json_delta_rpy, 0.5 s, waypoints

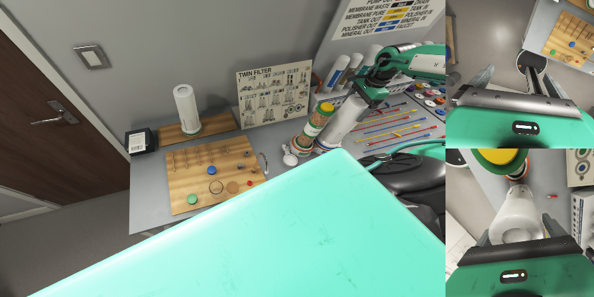R 348 -728 262, -3 -1 -100, 94 -35 -3, 98. L 403 298 549, 0 0 -100, 0 -100 0, 110. Base. Head -25 57. Camera 116 -31 750, 49 -24 -84, -43 -90 0

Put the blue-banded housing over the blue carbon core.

{"right": {"position": {"x": 1.8, "y": 1.6, "z": -0.8}, "rotation": {"roll": 0.3, "pitch": -0.2, "yaw": 24.1}, "grip": 0.52}, "left": {"position": {"x": 0.7, "y": -0.9, "z": -0.1}, "rotation": {"roll": -0.1, "pitch": 0.0, "yaw": 0.0}}, "base": {"forward": 0.2, "left": 0.6, "turn_left": 0.0}, "head": {"pan": 0.1, "tilt": -0.1}}
